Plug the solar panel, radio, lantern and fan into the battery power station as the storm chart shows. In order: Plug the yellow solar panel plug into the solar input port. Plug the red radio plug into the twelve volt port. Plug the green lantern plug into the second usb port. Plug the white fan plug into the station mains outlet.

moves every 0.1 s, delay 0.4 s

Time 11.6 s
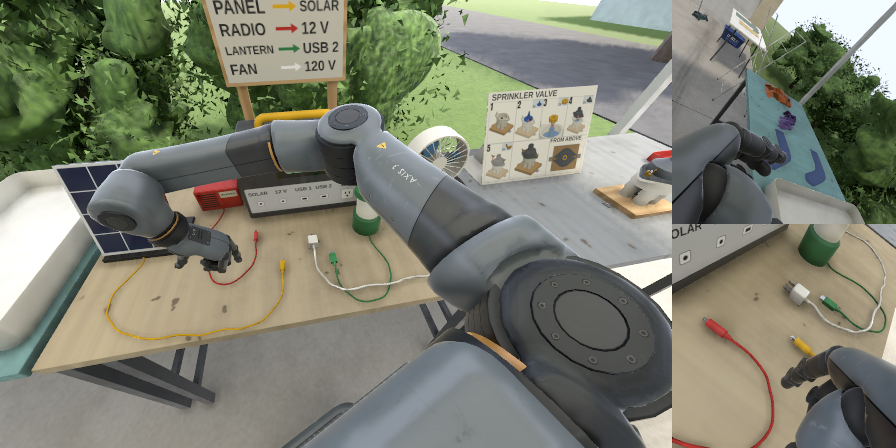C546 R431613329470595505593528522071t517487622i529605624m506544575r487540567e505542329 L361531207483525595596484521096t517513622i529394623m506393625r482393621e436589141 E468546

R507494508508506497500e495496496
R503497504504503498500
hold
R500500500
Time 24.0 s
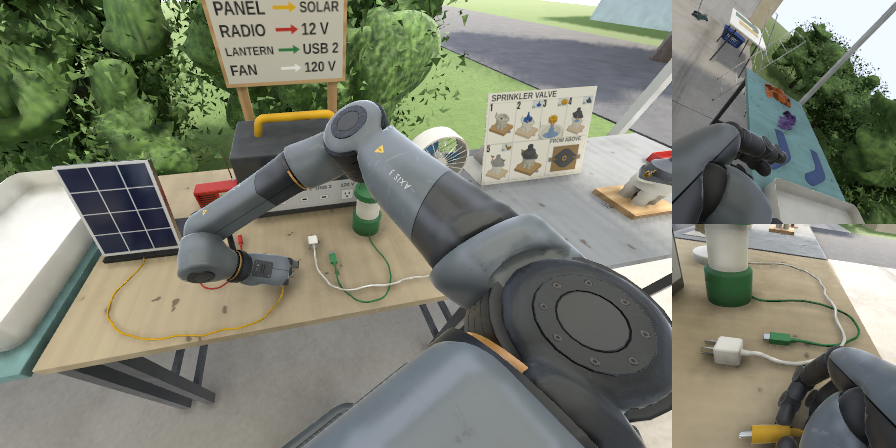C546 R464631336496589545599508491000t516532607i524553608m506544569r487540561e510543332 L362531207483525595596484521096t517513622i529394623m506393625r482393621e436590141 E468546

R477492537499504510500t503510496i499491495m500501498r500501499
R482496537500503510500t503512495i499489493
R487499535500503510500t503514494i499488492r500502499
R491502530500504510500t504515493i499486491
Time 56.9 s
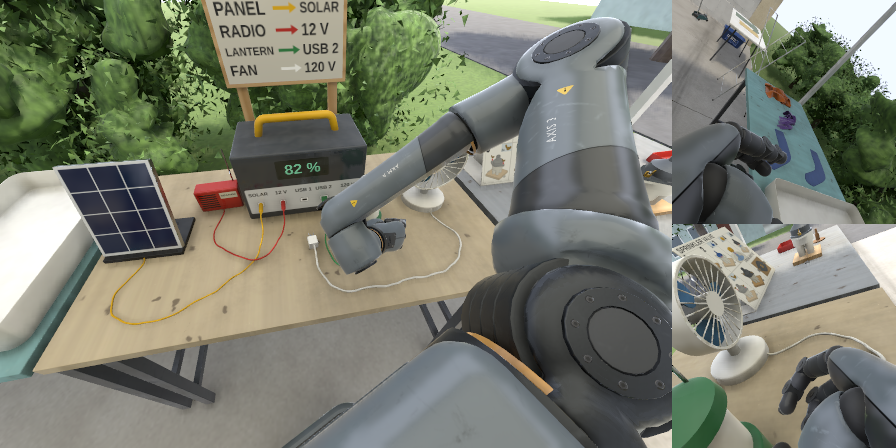C546 R527610356484556581598519506012t517526608i526567609m506544575r487540567e568522329 L361531207483525595596484521096t517513622i529394623m506393625r482393621e436590141 E468546

Ri500507499
Rt500496499
hold
Rt500501500i500498500
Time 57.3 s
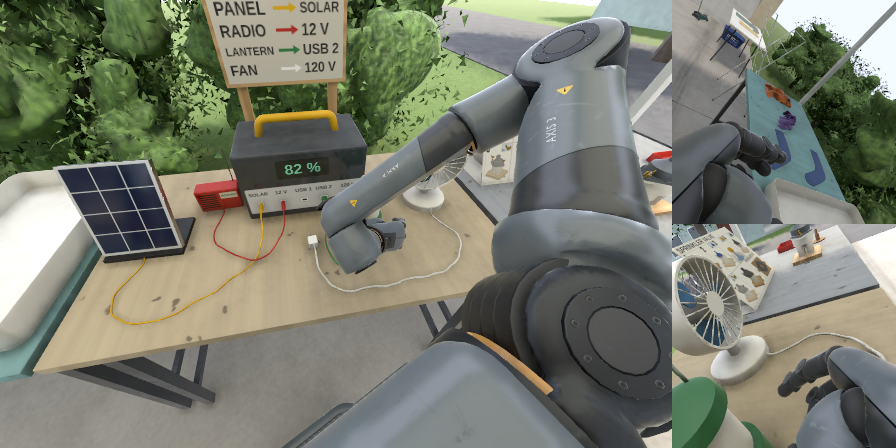C546 R527610356484556581598519506056t517498624i528598625m506544575r487540567e568522329 L361531207483525595596484521096t517513622i529394623m506393625r482393621e436590141 E468546

R498502508t500503501i500497501
R495505519t500511503i499489503m500500498r500500498
R494505523t500505501i500499500m500500501r500501500
R495504523t500504500i500498499m500500501r500500501
R496503521t500501499i500502498r500500501e494499502
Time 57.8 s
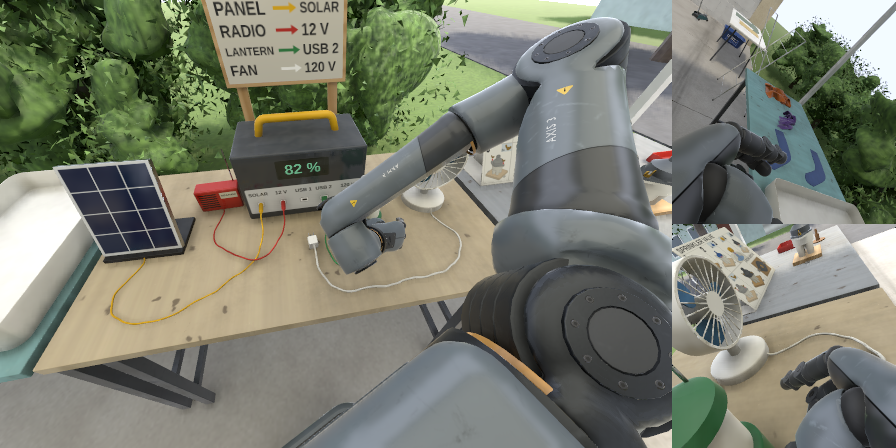C546 R527610356484556581598519506069t517488622i529603625m506544575r487540567e568522329 L361531207483525595596484521096t517513622i529394623m506393625r482393621e436590141 E468546

R496502521i500502498
R496502520
R497502518
R498501511
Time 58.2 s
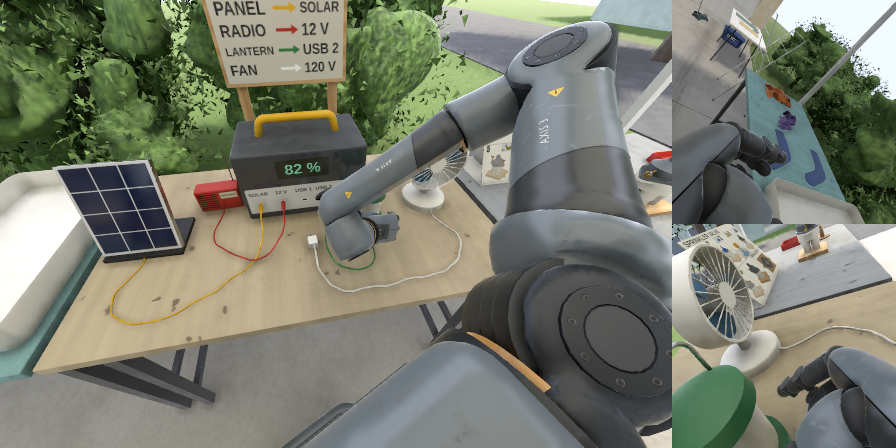C546 R525612365484556581598519506057t517496624i528595627m506544575r487541566e566523330 L362531207483525595596484521096t517513622i529394623m506393625r482393621e436590141 E468546

R499500505i500500499
Ri500499500
hold
Rt500503500i500496500
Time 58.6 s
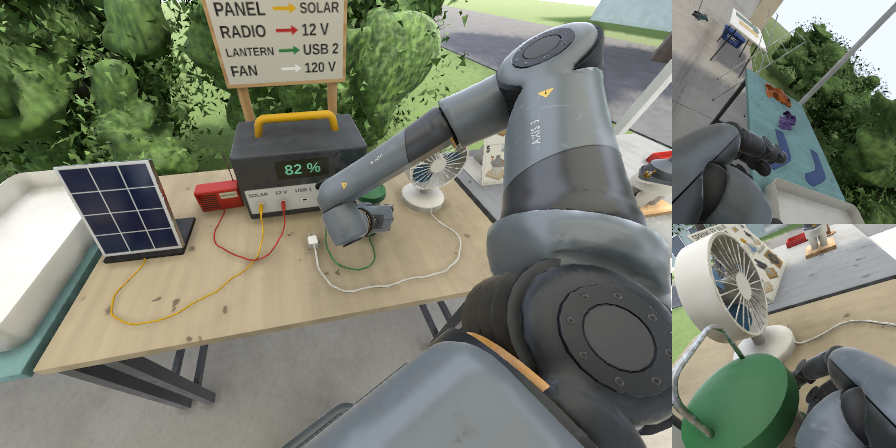C546 R523614374484556581598519506057t517497623i528596625m506544574r487540567e564523331 L362531207483525595596484521096t517513622i529394623m506393625r482393621e437590141 E468546

Rt500506500i499494500
Rt500506500i500494500
Rt500506500i500493500
Rt500506500i500494500
Rt500506500i500494500
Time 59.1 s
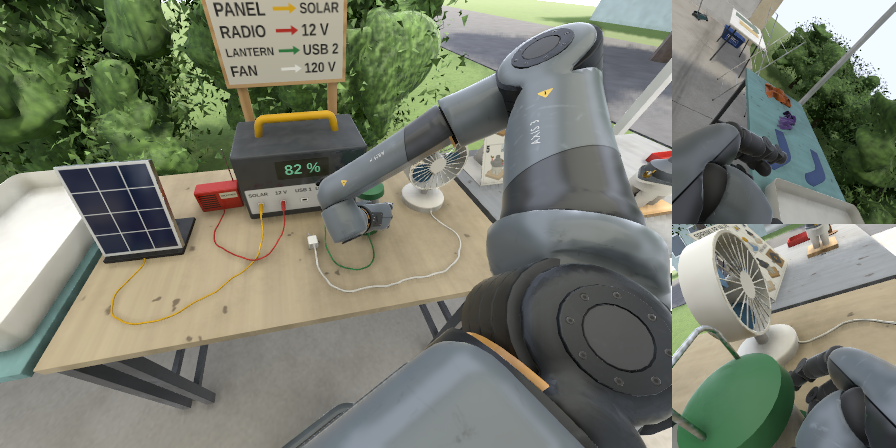C546 R523614375484556581598519506055t517497623i528595625m506544574r487540567e564523331 L361531207483525595596484521096t517513622i529394623m506393625r482393621e437590142 E468546

Rt500501500i500494500
Rt500499500i500494500
Rt500506500
Rt500515500i499489499m500500497r500500497
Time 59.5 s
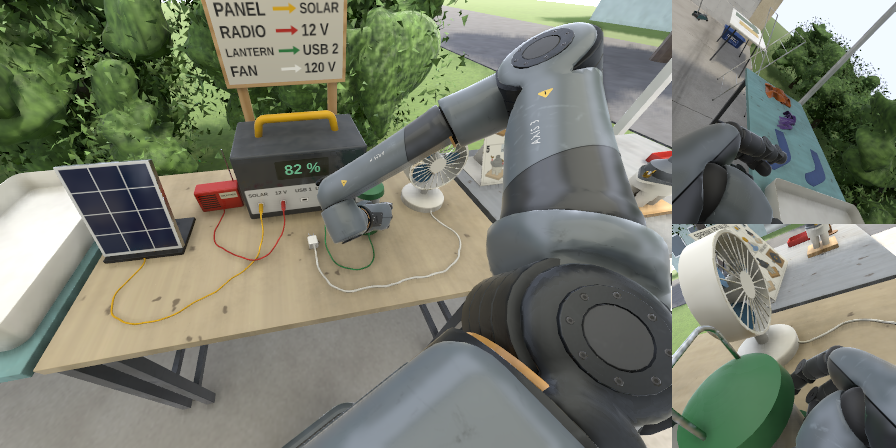C546 R523614375484556581598519506044t517504623i527586625m506544574r487540567e564523331 L361531207483525595596484521096t517513622i529394623m506393625r482393621e437590142 E468546

Rt501522499i499483498
R504498501m500500497r500500497e508502497
R510496502t503521499i499482498m500500497r500500497e519504494
R518496504t504520499m500500497r500500497e524503491
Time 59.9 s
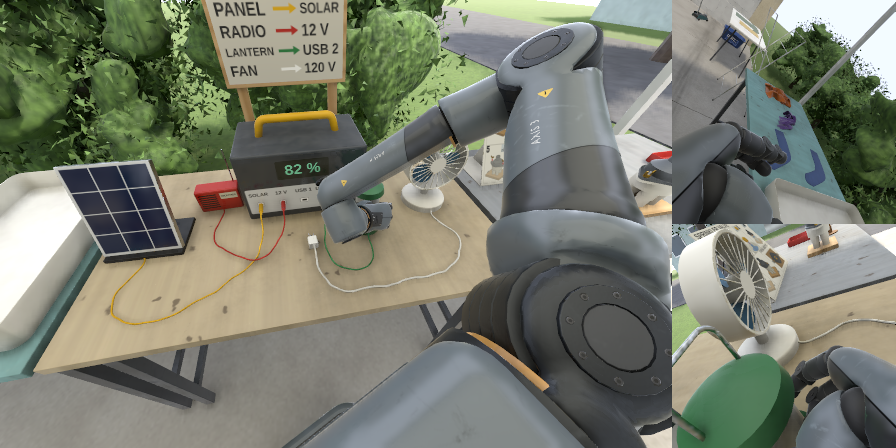C546 R523614375484556581598519506042t517504623i527582625m506544574r487540567e564523331 L361531207483525595596484521096t517513622i529394623m506393625r482393621e436590142 E468546

R522497504t505519499i498481498m500500497r500500497
R517499502
R511502500t505519499m500500497r500500497e511505495
R505502500
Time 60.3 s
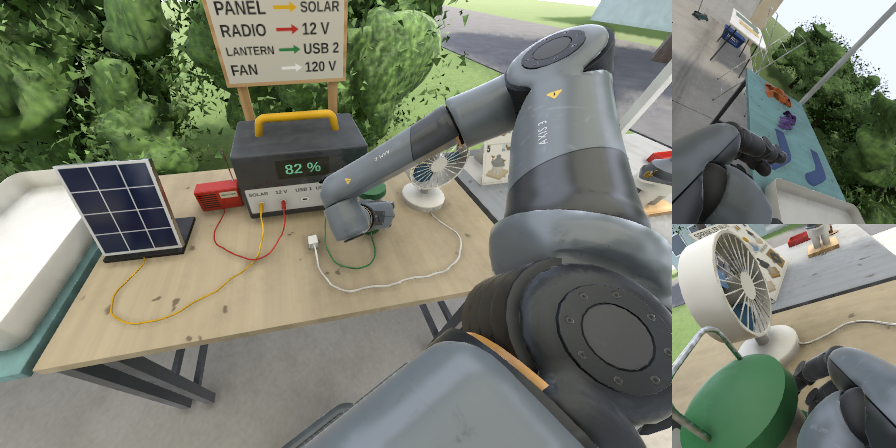C546 R525613375484556581598519506039t514507623i527583625m506544571r487540563e568524330 L362531207483525595596484521096t517513622i529394623m506393625r482393621e437590141 E468546

hold
Ri498481497m500500497r500501498
hold
R501501500t503517499i498484498r500501499
